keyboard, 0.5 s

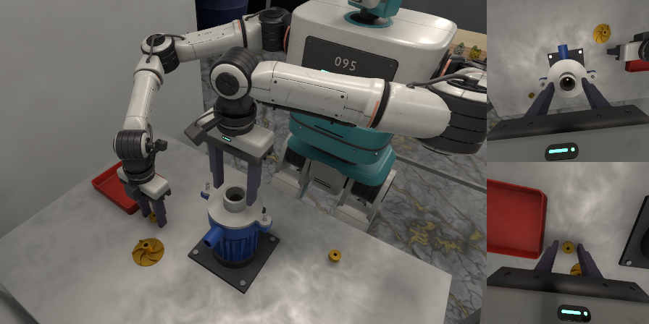R -228 694 499, 0 100 0, 83 0 -56, 48. L -8 477 414, 0 100 0, -83 0 56, 70. Base. Camera 708, 1 69 72, 100 -2 0

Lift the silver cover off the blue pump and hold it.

L> d1 f29
